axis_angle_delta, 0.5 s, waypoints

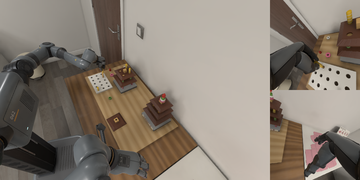R 561 -340 1095, 0 -1 -100, 96 -30 1, 96, tips 17 -13 122, 29 106 123, 6 107 125, -18 107 121. L 506 388 952, 0 2 -100, -45 -89 -2, 6, tips 16 -34 123, 24 -58 125, 6 -55 124, -13 -41 61. Base. Camera 530 -440 1664, 19 61 -77, 97 -24 5

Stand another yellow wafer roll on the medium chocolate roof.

right position: 0.0 0.0 0.0
left position: 8.4 -3.7 7.3; rotation: -0.04 -0.02 -1.00 7.6; gripper: 0.0; thumb: 0.1 -0.5 -0.1; index: 0.0 0.3 -0.1; middle: 0.0 0.1 0.0; ring: 0.0 0.0 0.0
base: 0.0 0.0 0.0
